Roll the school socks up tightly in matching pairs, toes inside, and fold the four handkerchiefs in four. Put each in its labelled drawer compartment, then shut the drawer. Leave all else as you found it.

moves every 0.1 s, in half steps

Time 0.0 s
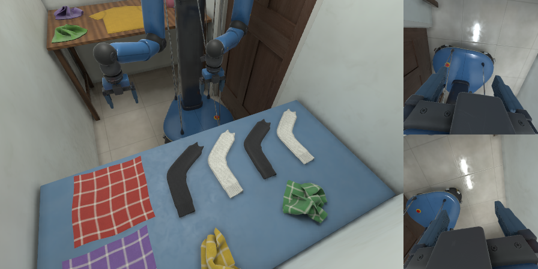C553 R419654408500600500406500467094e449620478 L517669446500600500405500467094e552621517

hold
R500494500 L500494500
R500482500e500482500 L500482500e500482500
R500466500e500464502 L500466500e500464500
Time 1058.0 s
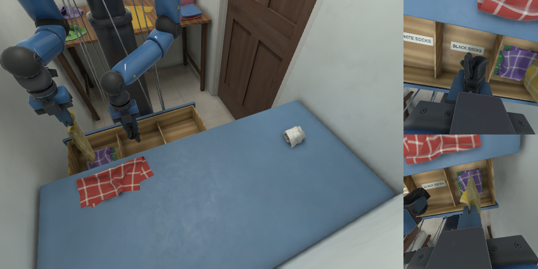C553 R390631359500600500409500460003e369585435 L432661377500600500408500460027e471588446

B499495500
B500497500
hold
hold
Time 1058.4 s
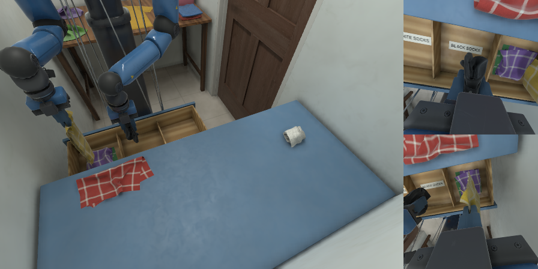C553 R389631359500600500409500460003e367585434 L431661376500600500408500460027e469588445

hold
hold
hold
hold
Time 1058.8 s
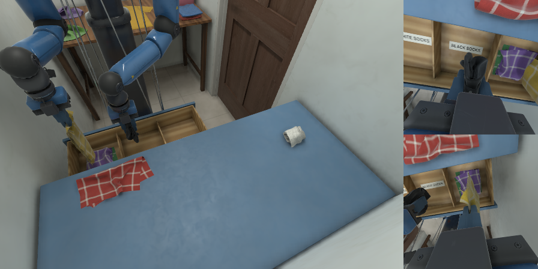C553 R389631359500600500409500460003e367585434 L431661376500600500408500460027e469588445

hold
hold
hold
hold
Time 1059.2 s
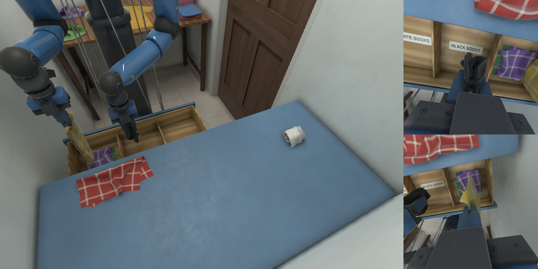C553 R389631359500600500409500460003e367585434 L431661376500600500408500460027e469588445

hold
L498508499
L498518499
L497526497
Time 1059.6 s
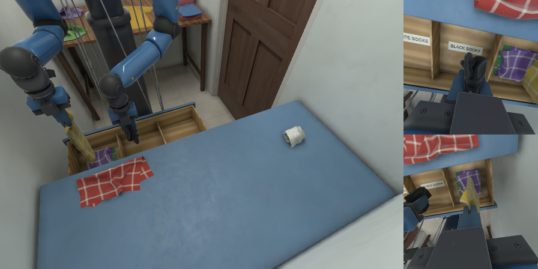C553 R389631359500600500409500460003e367585434 L431663376500600500408500460027e469588445

L496534494
L496542494
L495546496
L494546495
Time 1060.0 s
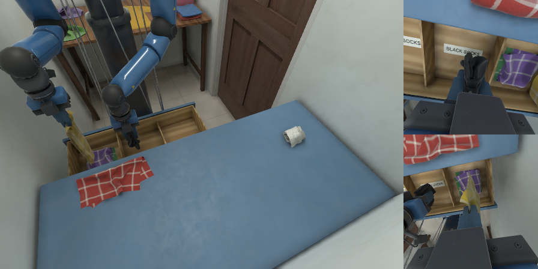C553 R389631359500600500409500460003e367585434 L430673375501600500408501460027e467588441

L495544496
L496542494
L495538496
L497528497499498502500
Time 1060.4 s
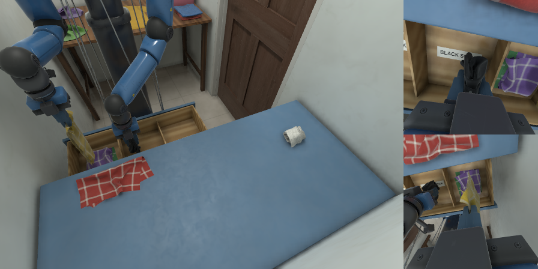C553 R389631359500600500409500460003e367585434 L428682374500600500408500460027e464587436

L499520497
hold
L500502500
hold
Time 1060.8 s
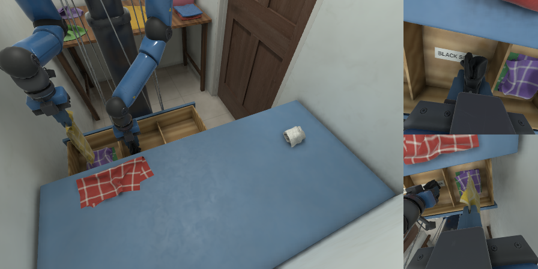C553 R389631359500600500409500460003e367585434 L428684374500600500409500459027e463586434

hold
hold
hold
hold
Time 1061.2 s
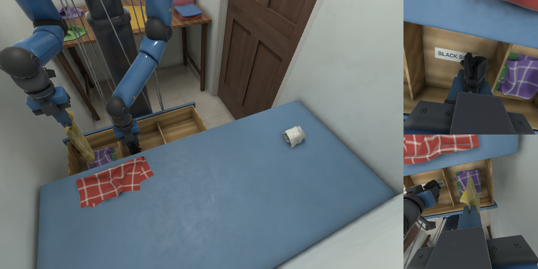C553 R389631359500600500409500460003e367585434 L428684374500600500409500459027e463586434

L499504502
L499508502
L500512500500502500500
L500518500
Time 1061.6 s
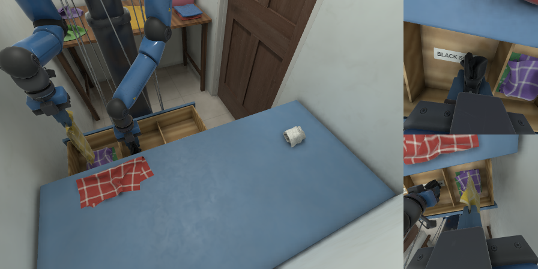C553 R389631359500600500409500460003e367585434 L428687374500600500408500460027e463586433

L501520503
L505520504
L508518506
L513518506
